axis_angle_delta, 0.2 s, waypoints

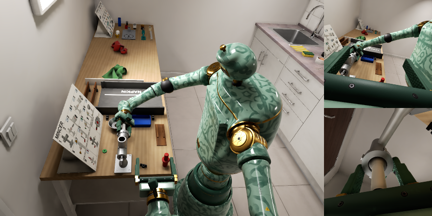R 547 -57 943, -5 100 0, -73 -4 -68, 59. L 397 281 1163, 6 -100 0, -100 -6 0, 110. Base. Camera 439 743 1811, -8 -76 -65, -100 3 8

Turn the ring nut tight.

right position: 0.1 0.0 0.1; rotation: -0.05 1.00 0.00 26.5; gripper: 4.9
left position: 0.0 0.0 0.0
base: 0.0 0.0 0.0
